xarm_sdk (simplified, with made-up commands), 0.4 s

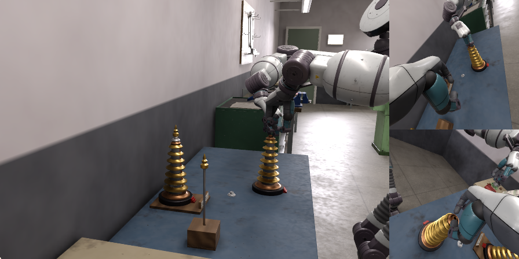R 544 145 250, -2 3 -100, -50 87 3, 10, tips 24 36 133, 27 78 136, 9 55 80. L 506 485 343, 2 -3 -100, -59 80 -3, 14, tips 24 -34 133, 26 -82 135, 9 -54 93. Base. Camera 464 1707 603, 26 -94 -21, -96 -26 1
right.set_servo_cartesian([543.5, 144.5, 249.7, 178.2, -0.2, -150.0])
right.set_gripper_position(73)
right.move_thumb(24.1, 36.1, 133.2)
right.move_index(26.7, 78.0, 135.8)
right.move_middle(8.6, 55.4, 80.3)
left.set_servo_cartesian([506.0, 485.1, 343.3, -178.3, -0.1, -143.6])
left.set_gripper_position(102)
left.move_thumb(24.0, -33.7, 133.2)
left.move_index(25.6, -82.5, 135.2)
left.move_middle(8.6, -54.3, 92.9)
base.move(0.0, 0.0, 0.0)

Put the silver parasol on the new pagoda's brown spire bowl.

right.set_servo_cartesian([543.8, 144.4, 282.6, 178.2, -0.2, -150.0])
right.set_gripper_position(99)
right.move_thumb(24.1, 33.3, 133.3)
right.move_index(25.4, 81.9, 134.8)
right.move_middle(8.6, 54.7, 92.3)
left.set_servo_cartesian([505.8, 485.1, 343.3, -178.3, -0.1, -143.6])
left.set_gripper_position(104)
left.move_thumb(24.0, -33.2, 133.3)
left.move_index(25.5, -82.4, 135.3)
left.move_middle(8.6, -54.4, 92.7)
base.move(0.0, -0.1, 0.0)
